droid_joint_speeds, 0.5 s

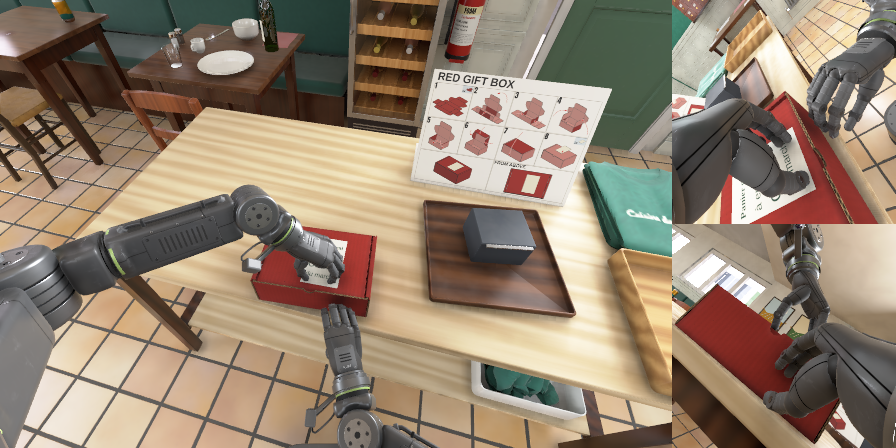R joints -8 18 -59 99 79 49 -73, 378 14 812, 81 18 -56, 55 12 83, 26, tips 13 20 104, 18 59 106, 3 58 105, -11 59 102, -23 61 91. L joints 59 37 -79 99 89 -56 -43, 441 34 875, 1 -1 -100, 10 99 -1, 37, tips 15 -14 104, 18 -63 105, 5 -66 106, -11 -64 102, -23 -66 92. Torso joints 752. Base. Head 0 50. Camera 126 0 1417, 64 0 -77, 0 -100 0

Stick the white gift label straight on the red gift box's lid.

[0.00, 0.00, 0.00, 0.00, 0.00, 0.00, 0.00, 0.68, 0.000, 0.000, 0.000, 0.000, 0.000, 0.000, 0.000, 0.000, 0.000, 0.000, 0.000, 0.000, 0.000, 0.000, 0.000, 0.05, -0.21, 0.06, -0.42, 0.08, -0.06, -0.13, 0.56, -0.002, -0.003, 0.000, 0.000, 0.000, 0.000, -0.001, 0.001, -0.002, 0.000, 0.000, 0.000, 0.000, 0.000, 0.000, 0.000, 0.000, 0.000, 0.000, 0.00, 0.00]
